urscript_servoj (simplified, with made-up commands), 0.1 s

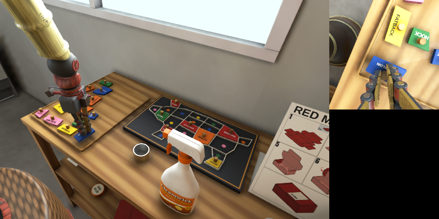R joints -38 8 44 106 0 20 86, 369 263 915, 1 0 -100, 75 66 1, 10. Torso joints 311. Base. Camera 216 -310 1450, 57 54 -63, 72 -69 6
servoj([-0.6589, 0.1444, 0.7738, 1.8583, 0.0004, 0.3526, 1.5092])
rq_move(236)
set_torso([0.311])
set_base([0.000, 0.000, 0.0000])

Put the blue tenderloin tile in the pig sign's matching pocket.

servoj([-0.6012, 0.1149, 0.7384, 1.8608, 0.0027, 0.4167, 1.3972])
rq_move(254)
